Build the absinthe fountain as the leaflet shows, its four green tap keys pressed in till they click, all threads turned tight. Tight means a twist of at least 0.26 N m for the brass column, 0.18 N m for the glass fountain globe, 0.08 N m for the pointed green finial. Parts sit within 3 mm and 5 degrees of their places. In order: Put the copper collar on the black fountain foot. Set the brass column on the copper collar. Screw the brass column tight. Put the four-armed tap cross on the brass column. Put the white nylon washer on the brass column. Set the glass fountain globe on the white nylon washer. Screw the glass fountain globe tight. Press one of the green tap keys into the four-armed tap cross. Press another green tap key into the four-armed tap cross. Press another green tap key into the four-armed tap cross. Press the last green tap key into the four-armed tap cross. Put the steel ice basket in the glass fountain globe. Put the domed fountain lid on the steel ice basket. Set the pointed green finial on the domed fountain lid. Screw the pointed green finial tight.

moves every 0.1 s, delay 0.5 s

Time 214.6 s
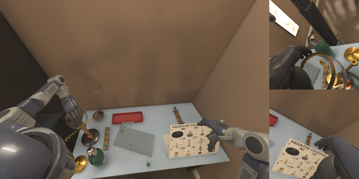C543 R581620297500600500512500599096t515488623i521606624m504606625r487607622l472604602e575632228 L396644342500600500439500579096t515521618i521385618m504384620r487384616l471387596e390581292 E518543

L503499498500451500500
L502498499501451500500e502519452
L502498499501456500500
L503499499500467500500
L503499500500475499500e521534486
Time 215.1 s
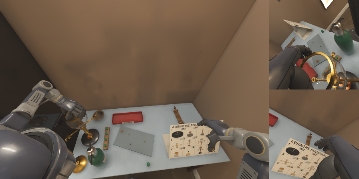C543 R581620297500600500512500599096t515488623i521606624m504606625r487607622l472604602e575632228 L396644342500600500401500516096t516521618i521385618m504384620r487384616l471387596e385587276 E518543

L501500500500478500500e535550496
L500500499500477500500e538547500
L501499499500468500500e545545501
L501499499500457500500e557546505
L501499500500452501500e563541512
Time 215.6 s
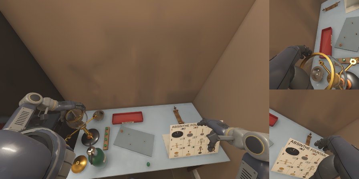C543 R582620297500600500512500599096t515488623i521606624m504606625r487607622l472604602e575632229 L397644342500600500422500437096t516521618i521385618m504384620r487384616l471387596e386597253 E518543

L502499500499452501500e562531518
L501500499499452500500e552520516
L500501499499451500500
L500500500499452501500
L500499501500452501500
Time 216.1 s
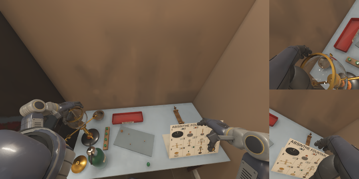C543 R581620297500600500512500599096t515488623i521606624m504606625r487607622l472604602e575632228 L397644342501600500471501404096t516521618i521385618m504384620r488384616l471387596e410624252 E518543

L500499501500452501500
L499499502500454501500
L499499502500470501500
hold
L501499499
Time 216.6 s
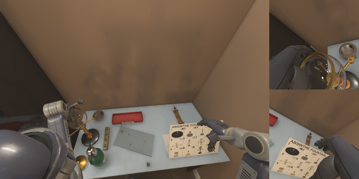C543 R581620297500600500512500599096t515488623i521606624m504606625r487607622l472604602e574632228 L397644342501600499560499420096t516521618i521385618m504384620r488384616l471387596e433634259 E518543

hold
L500499498500500500500
L500499499
Lt499496503i500503503m500505503r500505503l500504503
hold
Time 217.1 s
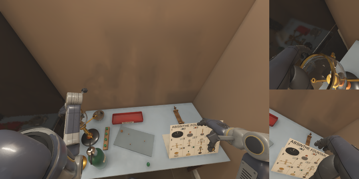C543 R581620297500600500512500599096t515488623i521606624m504606625r487607622l472604602e575632228 L396644343500600500596500472096t516521618i521385618m504384620r488384616l471387596e430632267 E518543

Li500506503m500505503r500505503l500504503
Lt500494503i500509504m500505503r500505503l501507505
Lm500505503r500505502
Lt501495502i501500500m500505502r500505502
Lt501500500m500505501r500505501l500502501
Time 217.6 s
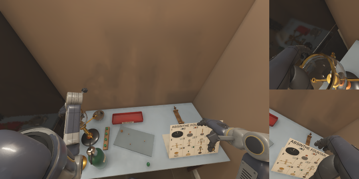C543 R581620297500600500512500599096t515488623i521606624m504606625r487607622l472604602e575632228 L397644343500600500596500472096t515521618i521385619m504385620r488385617l471388597e430632268 E518543

Lt500498501i500502501m500501500r500505500l500502501
Lt500486504i499509504m500504501
Lt500471505i499516505m500507501
Lt501460504i499522505m500511501r500505501
Lt501462504
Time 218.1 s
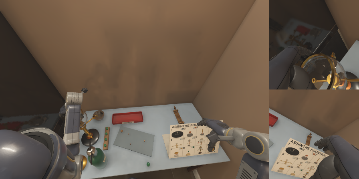C543 R581620297500600500512500599096t515488623i521606624m504606625r487607622l472604602e575632228 L396644343500600500596500472096t515516622i521391623m504393625r488394621l472397603e430632268 E518543

Lm500512501r501506501
Lr501506501
Lt500464504
hold
L500501498500510500500
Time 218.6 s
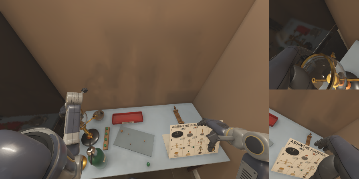C543 R581620297500600500512500599096t515488623i521606624m504606625r487607622l472604602e575632228 L397644343500600500596500472096t515513623i522391623m504394625r487397621l472399604e430632268 E518543

L501501498500529500500e506505481
L501501498500543501500
L501501498500549500500
L501501498500550500500
L500501498501549500500
L500501498501549500500
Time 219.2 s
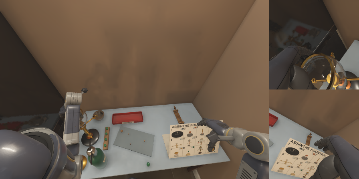C543 R581620297500600500512500599096t515488623i521606624m504606625r487607622l472604602e575632228 L397644343501600500594499466096t515513623i522392623m504394625r487398621l472399604e430632267 E518543

L500501498501550500500
L500501498501550500500
L500501498500549500500
L500501498500549499500
L500501499501550499500
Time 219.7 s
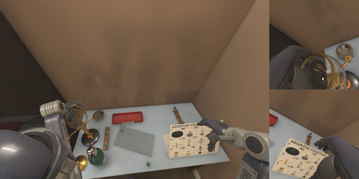C543 R581620297500600500512500599096t515488623i521606624m504606625r487607622l472604602e575632229 L397644343500600499533499406096t515513623i522393623m503394625r487398621l472399604e431633259 E518543

L500501499501550499500t499464504i498519505m502511501e465472520
L500501499500549500500
L500501499500549500500e473467527
L500501499500550499500e471460526
L500501500500550499500e471452526
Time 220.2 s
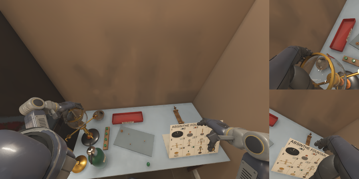C543 R581620297500600500512500599096t515488623i521606624m504606625r487607622l472604602e575632229 L397644342500600499443499418096t515513623i522393623m503394625r487398621l472399604e413625264 E518543

L501501500500550500500e478449528
L501502499500549500500t497464504r501504501e487451531
L500502500500549499500e495454532
L500501500500540499500e500465526
L501501499500520500500r502507501
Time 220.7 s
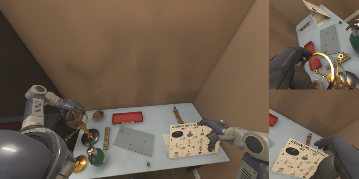C543 R582620297500600500512500599096t515488623i521606624m504606625r487607622l472604602e575632229 L397644342499600500401499488096t516513622i521392623m504395625r487399622l472399604e396607277 E518543

hold
L501501499500501499500
hold
hold
Lt499480504i499511503m500506501r501504501
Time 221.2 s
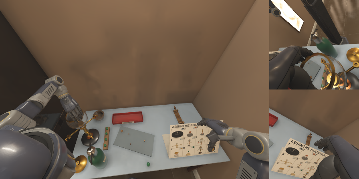C543 R581620297500600500512500599096t515488623i521606624m504606625r487607622l472604602e575632229 L396644342500600500435500576096t515513622i522391623m504394625r487398622l472399604e389582291 E518543

Lt500498500i500501500m500501500r500501500
Lt500501499i500499499m500499499r500499500l500499499
Lt500502499i500497498m500497498r500497500l500497498
Li500496498m500496498l500495497
Lt499506498i499493496m500493496r500491497l500492495
L501499498t500508496i499494496m500493496r500489495l500490494
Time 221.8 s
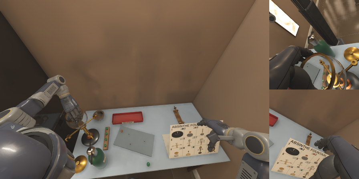C543 R581620297500600500512500599096t515488623i521606624m504606625r487607622l472604602e575632229 L396644342500600500439500579096t515514622i522391623m505394625r488398622l472399604e390581292 E518543

Lt500505497i499498499m500496498l500494496
Li500501500
Li500502501
Lt500499500
Ll500499499
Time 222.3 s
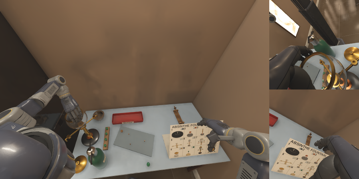C543 R581620297500600500512500599096t515488623i521606624m504606625r487607622l472604602e575632228 L396644342500600500439500579096t515519620i522385619m505387622r488391620l472392600e390582292 E518543

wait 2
L501499498500491500500
L501499498500472501500e493505484
L501499497500457501500
L501499497500453500500e489514463
L502499498501453499500
L502499498501452500500e494518455
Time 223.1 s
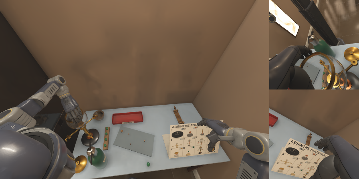C543 R581620297500600500512500599096t515488623i521606624m504606625r487607622l472604602e575632228 L396644342500600500437500578096t515521618i521385619m505385621r488384617l473389597e390582292 E518543

L502499498500452500500
L503499499500453500500e502518454
L503499499500457500500
L502499499500467499500
L502499500501475499500e518530483
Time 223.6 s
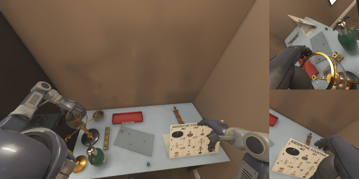C543 R581620297500600500512500599096t515488623i521606624m504606625r487607622l472604602e576632228 L396644342500600500400500507096t515521618i521385619m505385621r488384617l473389598e385588276 E518543

L501499500501477500500e533548493
L501499499500472500500e545554499
L502500499499462500500e554552502
L501499500499455501500e561548508
L501498500500453501500e564540514
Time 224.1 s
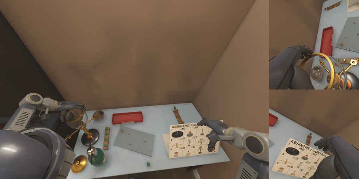C543 R581620297500600500512500599096t515488623i521606624m504606625r487607622l472604602e575632229 L397644342500600500424500435096t515521618i521385619m505385621r488384617l473389598e386597254 E518543

L501499499500453500500e561529517
L501501499499453500500e551518516
L501501499499453501500
L500500500499453501500
L499499501500462501500
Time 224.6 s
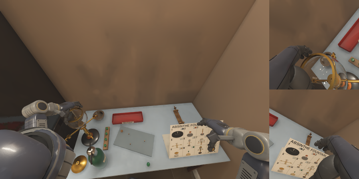C543 R581620297500600500512500599096t515488623i521606624m504606625r487607622l472604602e575632229 L397644343500600500483500401096t515521618i521385619m505385621r488384617l473389598e412625253 E518543

L500499501500481501500
hold
hold
hold
Lt500496503i500505503m499506503r500505503l499510506
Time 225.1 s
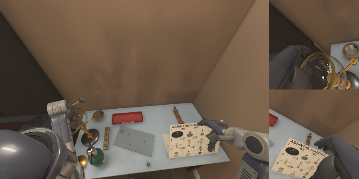C543 R581620297500600500512500599096t515488623i521606624m504606625r487607622l472604602e575632228 L397644343501600500567500425096t515521618i521385619m505385621r488384617l473389598e434634259 E518543

hold
L501500500t500494503i500505503m500505503r500505503
Lt500493503i500505503m500505502r500505503l500505502
Li500505503m500505502r500505502l500506503
Lt500500499i500502500m500505501r500506501l500505502
Lt501487503i500508502m500502500r500505500l499492496
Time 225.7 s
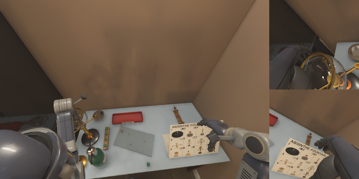C543 R581620297500600500512500599096t515488623i521606624m504606625r487607622l472604602e575632228 L397644343500600500574500432096t515521619i521386620m504386621r488385617l472392600e434634261 E518543

Lt501473505i499514504m500505500
Lt501461505i499519505m500510501
Lr500506501
Lt501465504i499520505
Li499521505m501511501
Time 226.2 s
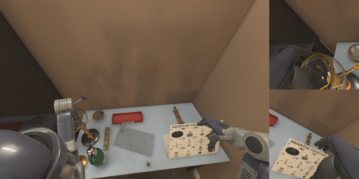C543 R581620297500600500512500599096t515488623i521606624m504606625r487607622l472604602e575632229 L397644343500600500573500432096t515516621i521391623m504393625r488394622l473408608e434634261 E518543

Lr500505501
hold
L500500499501509500500
L500500498500529500500
L500501498500545501500
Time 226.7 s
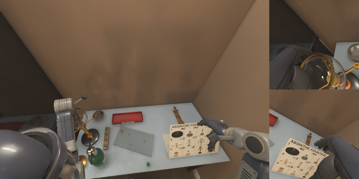C543 R581620297500600500512500599096t515488623i521606624m504606625r487607622l472604602e575632229 L397644343500600500573500432096t515512623i521392623m503393624r488397621l472398604e434634261 E518543

L500501498501550501500
L500501498501550500500e475493499
L500501499501550500500e471490506
L500501499501550500500
L500501499501550500500t499463504i500520505r501504501
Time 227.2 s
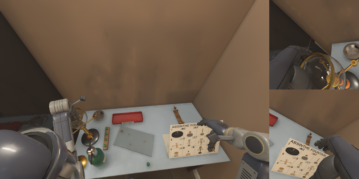C543 R581620297500600500512500599096t515488623i521606624m504606625r487607622l472604602e575632229 L397644343501600499558498419096t515513622i521392623m504393624r487397621l472398604e433634260 E518543

L500501499501550499500
L500501499501550499500e463473519
L500501499501551499500
L500501499501551499500e470468526
L501500500500540499500t498463504r500505501e476470520
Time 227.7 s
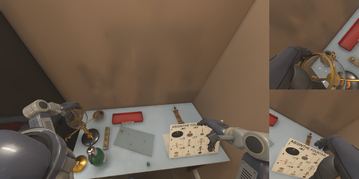C543 R581620297500600500512500599096t515488623i521606624m504606625r487607622l472604602e575632229 L397644343499600499467499406096t515514622i521392623m504393625r487398622l472398604e420629263 E518543

L501500500500520499500
hold
hold
Lt496463503
L502501499500504499500e496496501
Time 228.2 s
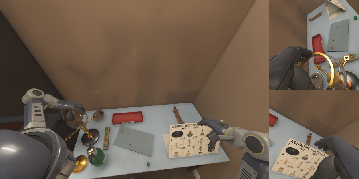C543 R582620297500600500512500599096t515488623i521606624m504606625r487607622l472604602e575632229 L397644342499600500404499474096t516514622i522392623m504393625r488398622l472398604e402614274 E518543

L502501499500512499500e490487504
L501500499500514499500e489484506
L502500499500508499500t495464503r501505501
hold
hold
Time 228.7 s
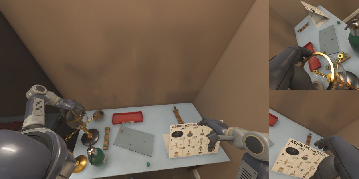C543 R581620297500600500512500599096t515488623i521606624m504606625r487607622l472604602e575632229 L396644342499600500400499491096t516514622i522392623m504393625r488398622l472398604e398610276 E518543

L502501499500509499500e494489506
L502501500500516499500t494465503m501511501e490481509
L502501500500512499500
hold
L502500499
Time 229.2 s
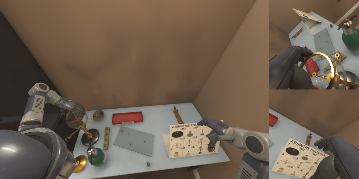C543 R581620297500600500512500599096t515488623i521606624m504606625r487607622l472604602e575632229 L396644342499600500400499505096t516513622i521392623m504393625r488398622l472398604e395605277 E518543

hold
L502501499500502499500t493465503m502511501r501505501
L502501499500509499500e496489507
L502500499499515499500e493481511
L502500499499512499500
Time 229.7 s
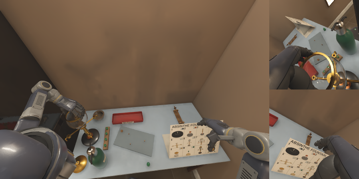C543 R581620297500600500512500599096t515488623i521606624m504606625r487607622l472604602e575632229 L396644342499600500402499520096t516513622i521392623m504393625r488398622l472398604e392599280 E518543

hold
hold
Lt492465503
L502501499500503499500
L502501499500510499500e498489508
L502500499499516499500e497481512
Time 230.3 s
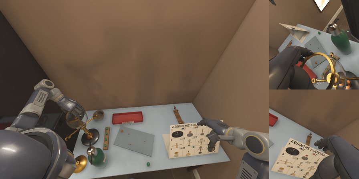C543 R582620297500600500512500599096t515488623i521606624m504606625r487607622l472604602e575632229 L396644342499600500406499534096t516513622i521392623m504393625r488397622l472398604e390595282 E518543

L502500499499512499500
hold
hold
hold
Lt495483503i500510503m501506501r501503500
Lt501500500i500501500m500500501r501500500
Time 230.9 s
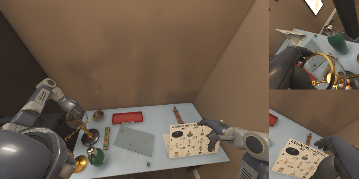C543 R582620297500600500512500599096t515488623i521606624m504606625r487607622l472604602e575632229 L396644342499600500411499545096t516513622i521392623m504393625r488398622l472398604e389591284 E518543

Lt500501500i500499499m500498499r500498500l500498499
Lt499502499i500498498m500497498l500497498
Lt498502499i500496498m500496497r500496500l500496497
Lt498504498i500492495m500492495r500490496l500492494
Lt498507495i500494497r500490495l500491494
Lt498507494i500499499m500497498l500496497
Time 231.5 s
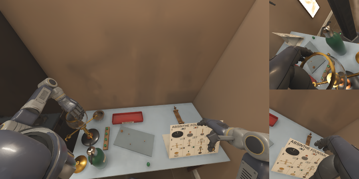C543 R582620297500600500512500599096t515488623i521606624m504606625r487607622l472604602e575632228 L396644342499600500412499548096t518515622i521391622m504392625r488397622l472398603e389590284 E518543

Lt499503498l500499499
Lt502499501m500501501
Lt500496502l500499499
Lt502497500r500499500l500499500
Lt499499500
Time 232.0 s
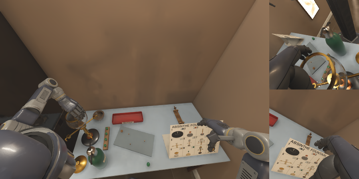C543 R581620297500600500512500599096t515488623i521606624m504606625r487607622l472604602e575632228 L396644342500600500413500549096t516523618i521383618m504384619r488386618l472388596e389590285 E518543

Lt499500500e498495501
hold
Le498495501
L501494499
L500483499e495488499
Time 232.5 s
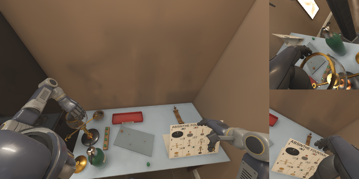C543 R581620297500600500512500599096t515488623i521606624m504606625r487607622l472604602e575632228 L396644342500600500413500549096t516521618i521385619m504385620r488384617l472387596e389590285 E518543

L505478499500496500500e492484496
L515480501500488500500e493491491
L523485502500483500500e496502488
L526489503500482500500e498507487
L526492504501482500500e499509488
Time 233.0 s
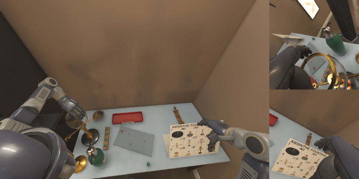C543 R581620297500600500512500599096t515488623i521606624m504606625r487607622l472604602e575632228 L396642342500600500413500549096t515521618i521385619m504385620r488384617l472387596e388587285 E518543

L527494504501481499500e499510488
L527494503500481499500
L527494503500482500500
L527494504500482500500e504514491
L527494504500482500500
